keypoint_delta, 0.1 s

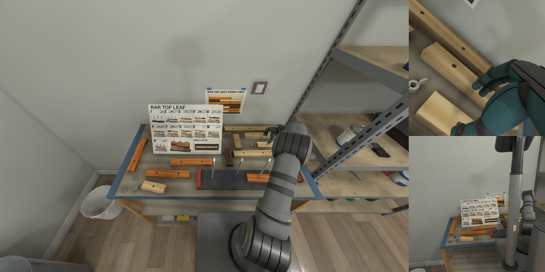R 390 628 567, -14 99 0, 0 0 100, 54, tips 12 6 105, 18 73 106, 3 72 105. Base. Head 0 47. Camera 713, 0 73 68, 100 0 0

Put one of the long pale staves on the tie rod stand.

R493505548525509530526491529t500499500i500500500m500500500 B500500500
